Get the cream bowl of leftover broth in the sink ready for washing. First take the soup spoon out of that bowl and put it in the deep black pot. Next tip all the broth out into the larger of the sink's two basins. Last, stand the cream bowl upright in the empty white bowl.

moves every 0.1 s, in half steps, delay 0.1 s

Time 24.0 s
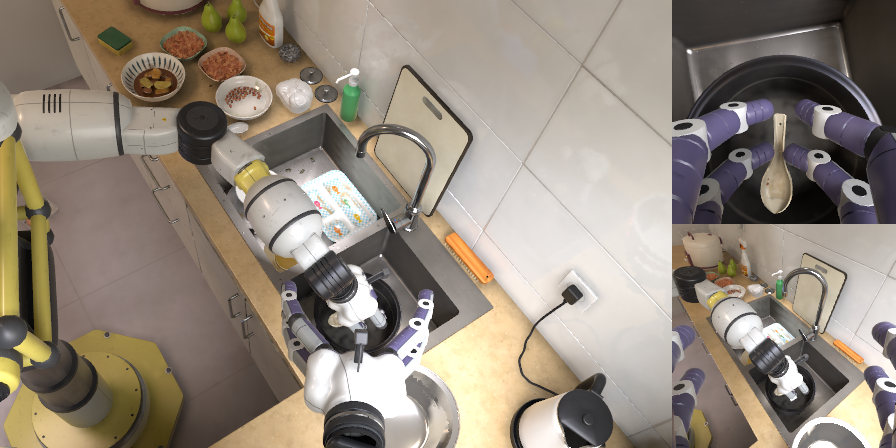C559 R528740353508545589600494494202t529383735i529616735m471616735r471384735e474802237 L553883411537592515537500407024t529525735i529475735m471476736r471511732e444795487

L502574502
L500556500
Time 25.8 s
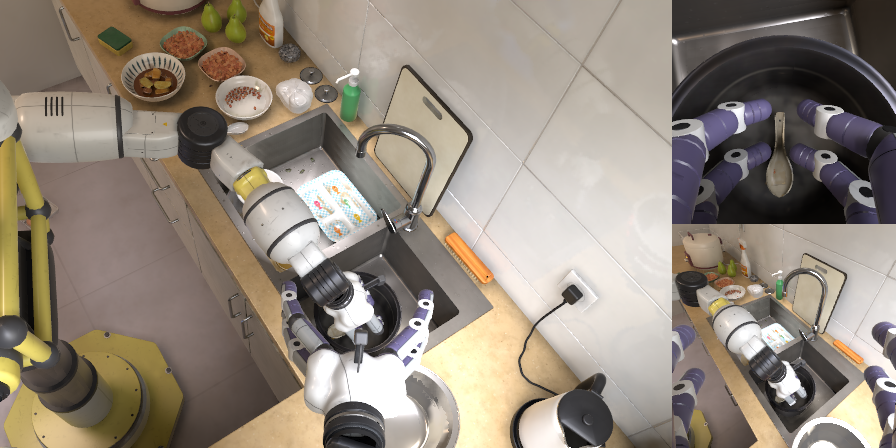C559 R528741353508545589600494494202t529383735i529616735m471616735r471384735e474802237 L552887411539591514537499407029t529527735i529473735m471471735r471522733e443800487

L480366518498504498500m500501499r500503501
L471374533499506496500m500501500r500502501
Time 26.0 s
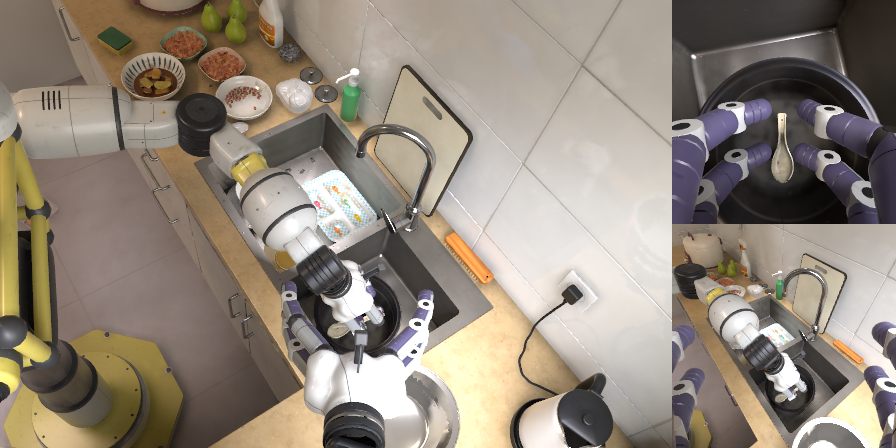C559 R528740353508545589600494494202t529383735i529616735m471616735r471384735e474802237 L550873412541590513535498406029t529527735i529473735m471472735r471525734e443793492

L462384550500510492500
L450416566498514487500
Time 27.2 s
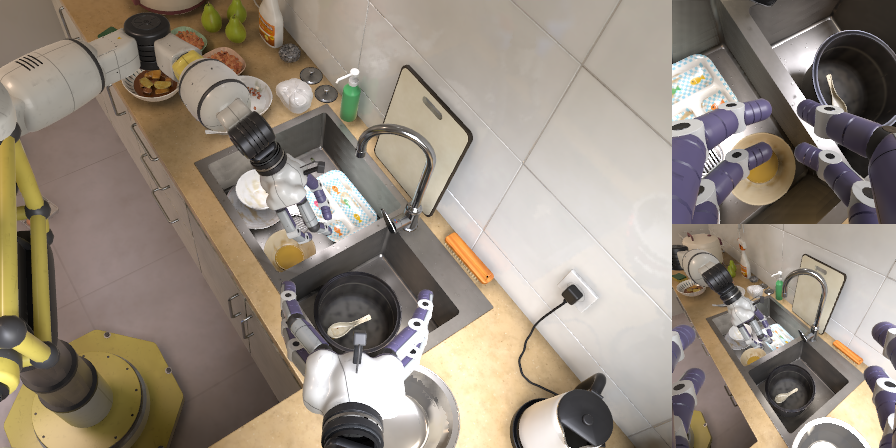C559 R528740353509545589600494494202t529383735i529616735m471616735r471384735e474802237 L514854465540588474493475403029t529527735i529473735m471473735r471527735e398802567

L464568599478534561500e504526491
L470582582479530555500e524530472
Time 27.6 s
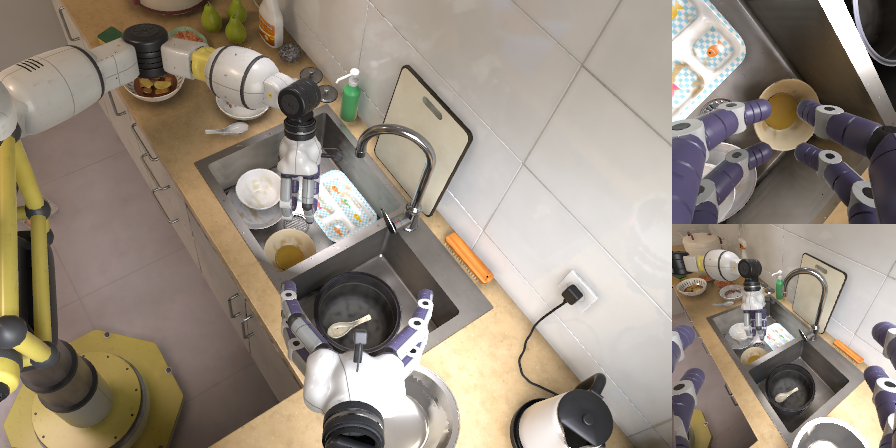C559 R528740353508545589600494494202t529383735i529616735m471616735r471384735e474802237 L506868480501590456484457411029t529527735i529473735m471473735r471526735e398807566

L493556513
L498526502
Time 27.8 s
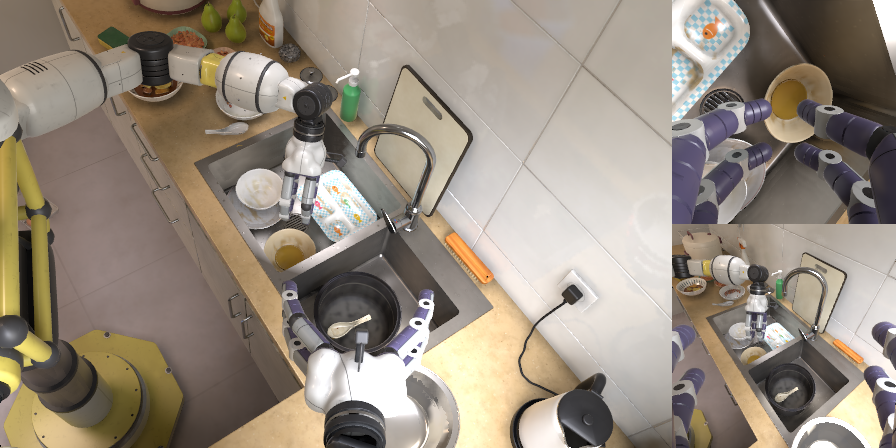C559 R528741353508546589600494494202t529383735i529616735m471616735r471384735e474802237 L504876483491588453484452414029t529527735i529473735m471473735r471526735e400811562

hold
hold
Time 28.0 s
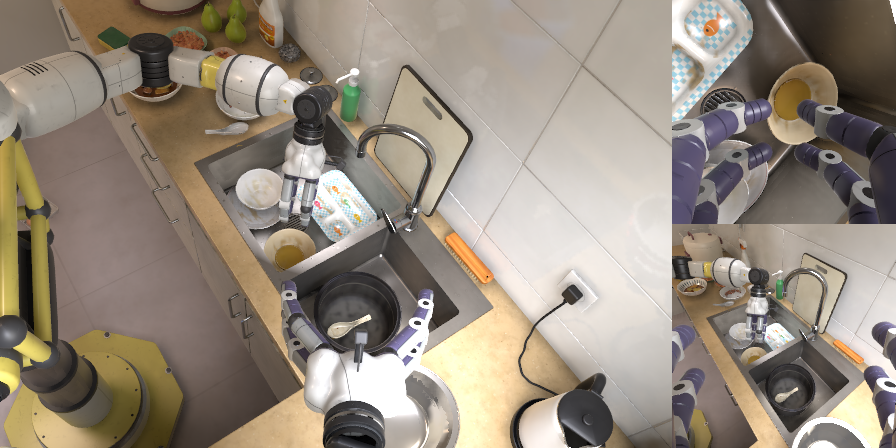C559 R528740353508545589600494494202t529383735i529616735m471616735r471384735e474802237 L504877483492589454484454413029t529527735i529473735m471473735r471526735e400812562

L500500502502500500500
hold
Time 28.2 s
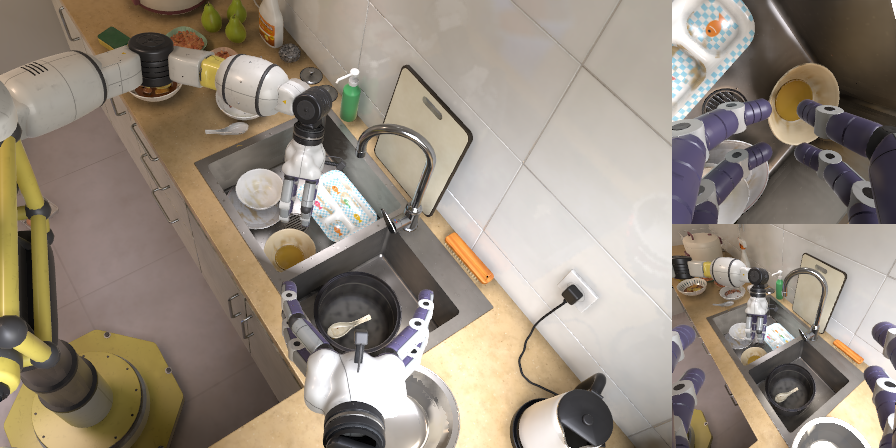C559 R528740353508545589600494494202t529383735i529616735m471616735r471384735e474802237 L504878483492589455484455412029t529527735i529473735m471473735r471526735e400812562

hold
L500534492
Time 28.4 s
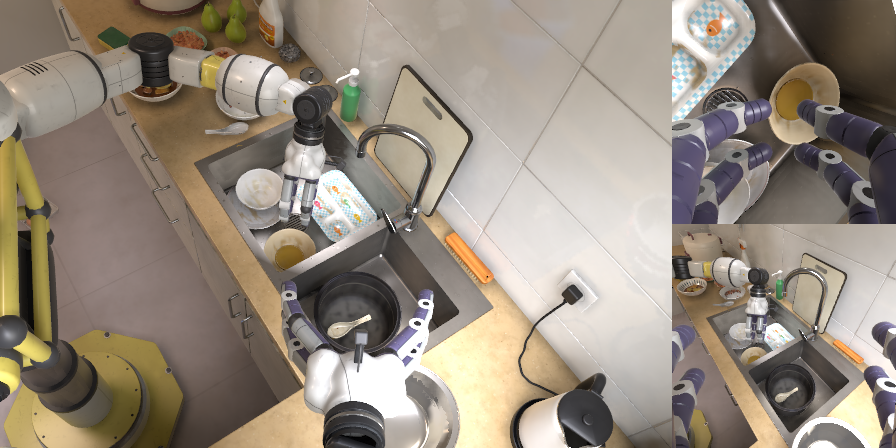C559 R528740353508545589600494494202t529383735i529616735m471616735r471384735e474802237 L504877484492589455484455412029t529527735i529473735m471473735r471526735e400811562

L499564485
L496580481
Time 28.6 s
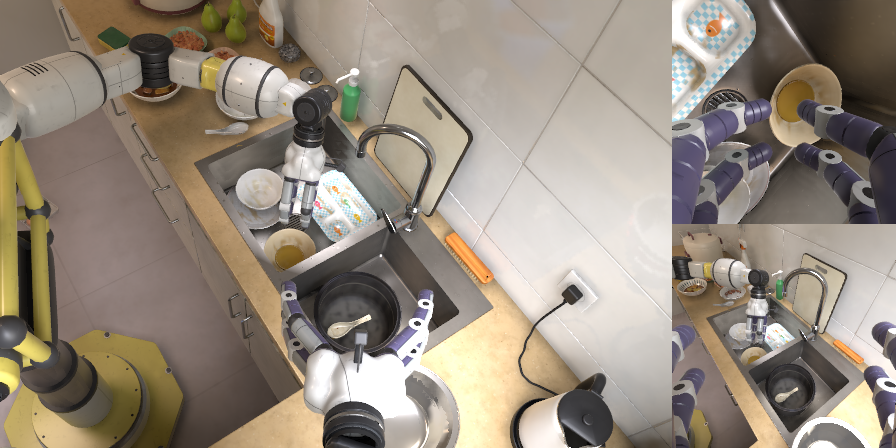C559 R528740353508545589600494494202t529383735i529616735m471616735r471384735e474802237 L504882483492589456484455412029t529527735i529473735m471473735r471526735e400812562

L497566485
L496550487
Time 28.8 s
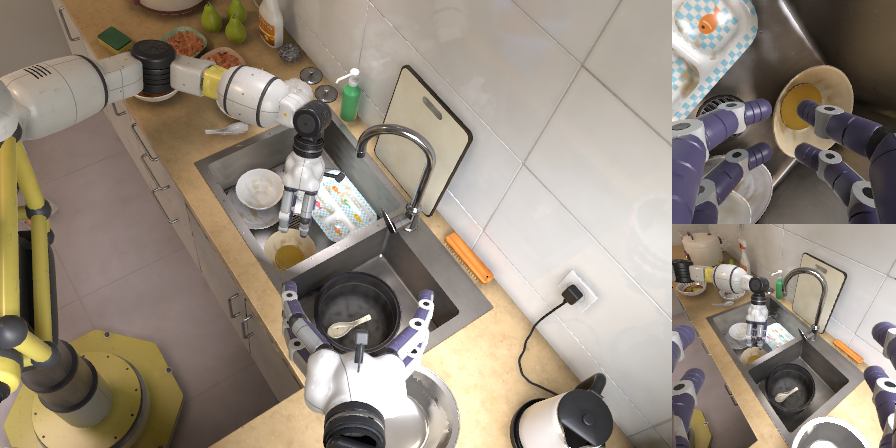C559 R528741353508545589600494494202t529383735i529616735m471616735r471384735e474802237 L504890481491589455484454412029t529527735i529473735m471473735r471526735e401816560

L498536491
L499518496
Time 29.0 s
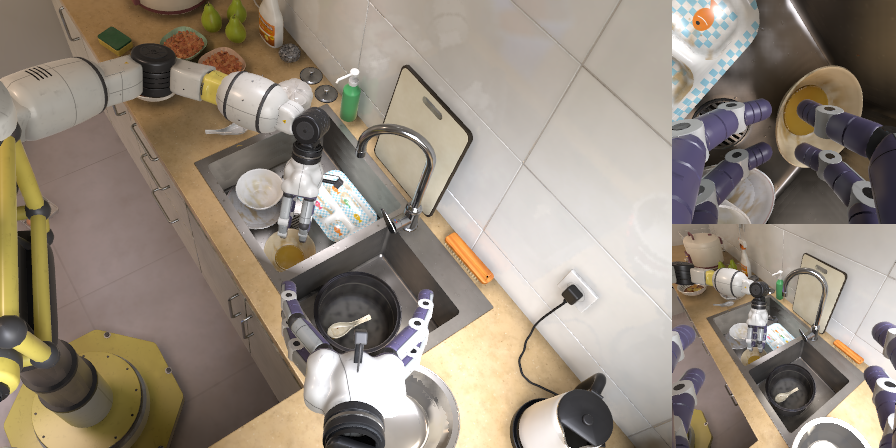C559 R528740353508545589600494494202t529383735i529616735m471616735r471384735e474802237 L503895479491589455484454412029t529527735i529473735m471473735r471526735e400819559

L498506498
hold
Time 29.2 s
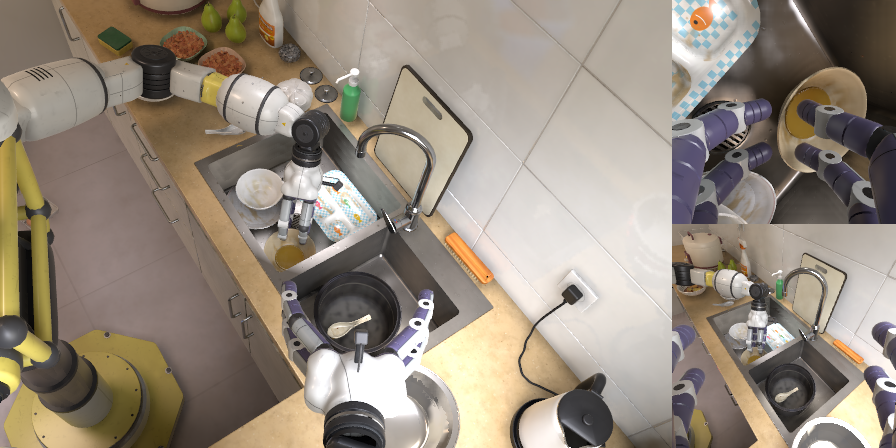C559 R528740353508545589600494494202t529383735i529616735m471616735r471384735e474802237 L503896479491589455484454412029t529527735i529473735m471473735r471526735e400820559

hold
Lt500495500i500505500m500506500r500495500
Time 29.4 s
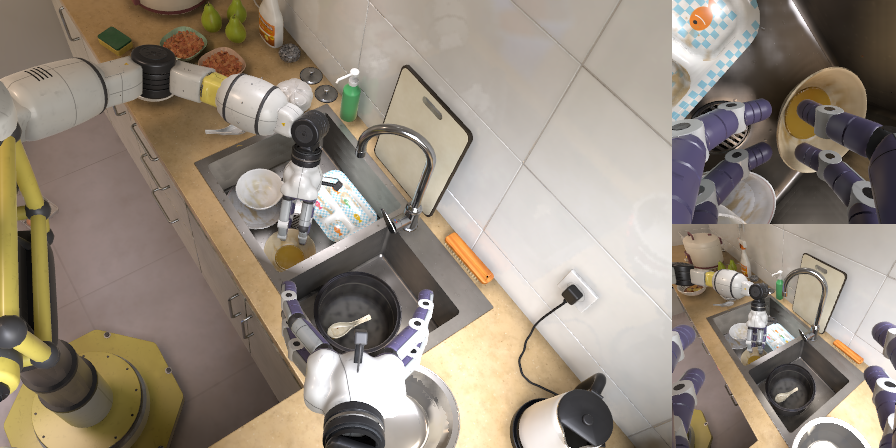C559 R528740353508545589600494494202t529383735i529616735m471616735r471384735e474802237 L503896479492589455484455412029t529527735i529473735m471473735r471526735e400820559

L502502502
Lt500495500i500505500m500506500r500495500
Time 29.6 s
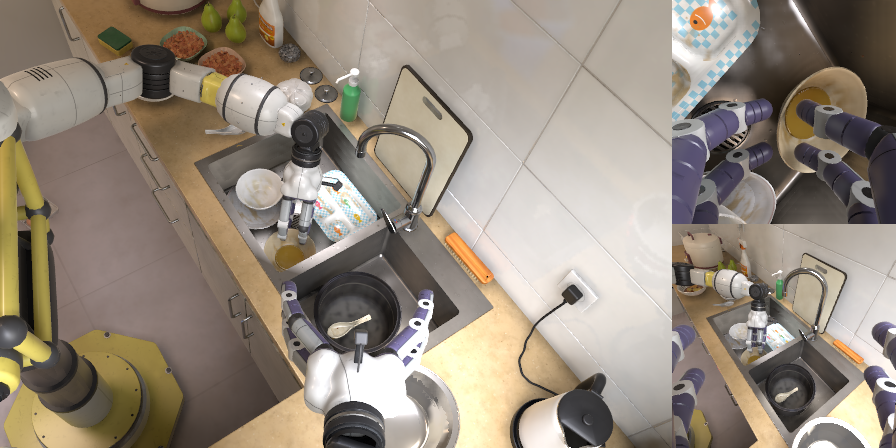C559 R528740353508545589600494494202t529383735i529616735m471616735r471384735e474802237 L503896479492589456484455412022t529523735i529476735m471477735r471523735e400820559

Lt500495500i500505500m500506500r500495500
Lt500495500i500505500m500506500r500495500
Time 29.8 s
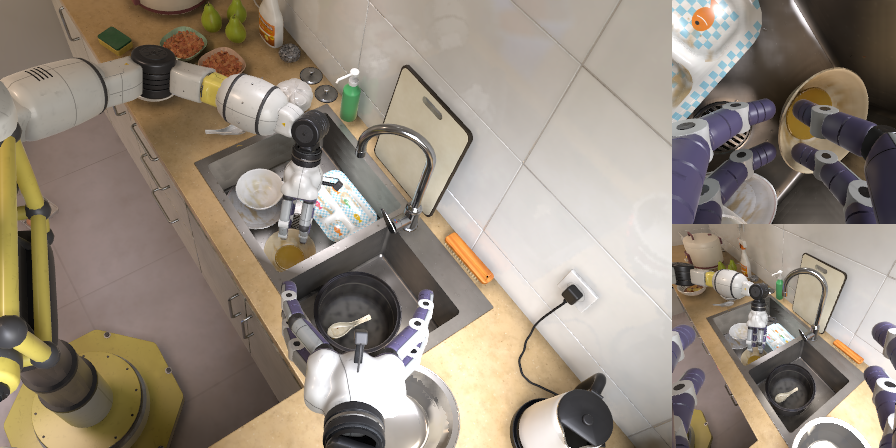C559 R528741353508545589600494494202t529383735i529616735m471616735r471384735e474802237 L503896479492589455484455412018t529521735i529478735m471479735r471522735e400820559

Lt500495500i500505500m500506500r500495500
Lt500495500i500505500m500506500r500495500
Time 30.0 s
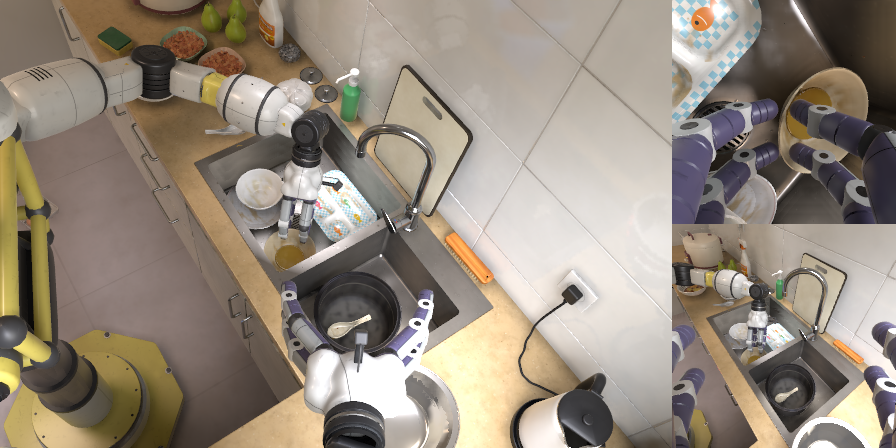C559 R528740353508545589600494494202t529383735i529616735m471616735r471384735e474802237 L503896479492589455484455412010t529517735i529482735m471483735r471518735e400820559

Lt500495500i500505500m500506500r500495500
L500500500t500501500i500505500m500506500r500499500
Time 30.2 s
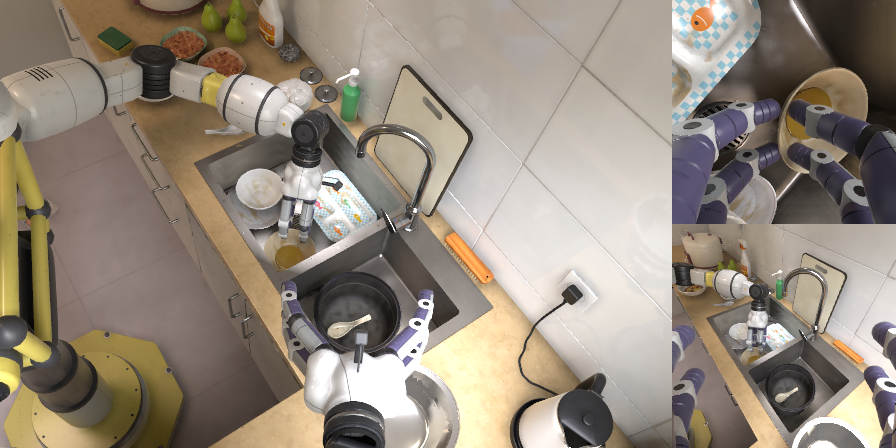C559 R528740353508545589600494494202t529383735i529616735m471616735r471384735e474802237 L503896479492589455484455412007t529516735i529484735m471485735r471516735e400820559

Li500505500m500501499
Li500505500
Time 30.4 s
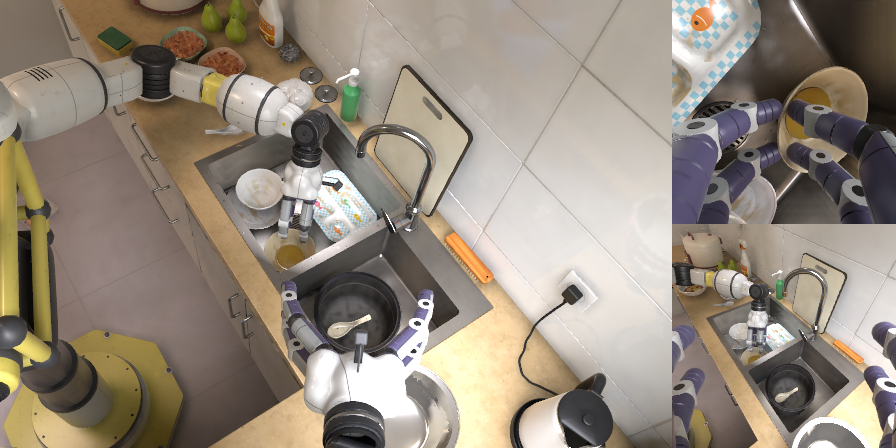C559 R528740353508545589600494494202t529383735i529616735m471616735r471384735e474802237 L503896479492589455484455412004t529516735i529487735m471487736r471516735e400820559

Lt500487495i500513494m500517492r500483493
Lt500478491i500525487m500530486r500470486
